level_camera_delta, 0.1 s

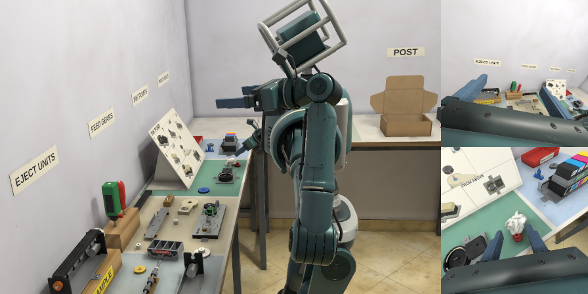R 51 704 1975, -66 64 39, 51 0 86, 48. L 20 218 987, -85 12 51, 51 -3 86, 110. Base. Camera 780, -2 32 95, 100 6 0

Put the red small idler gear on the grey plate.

R500516499500500500486 B500500500
